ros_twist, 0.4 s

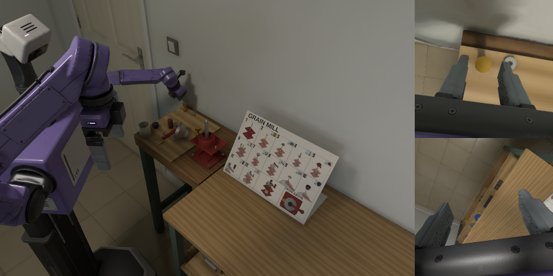R 354 -233 601, 0 0 -100, 0 100 0, 94. L 370 707 90, 28 34 -90, 77 -64 -1, 44. Base. Camera 606 -742 1085, -6 75 -66, 100 7 -1

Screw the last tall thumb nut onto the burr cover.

right_twist: {linear: {x: 0.000, y: 0.000, z: 0.000}, angular: {x: 0.00, y: 0.00, z: 0.00}}
right_gripper: {position: 0.094}
left_twist: {linear: {x: 0.007, y: 0.009, z: -0.027}, angular: {x: 0.00, y: 0.00, z: 0.00}}
left_gripper: {position: 0.044}
cmd_vel: {linear: {x: 0.000, y: 0.000}, angular: {z: 0.000}}
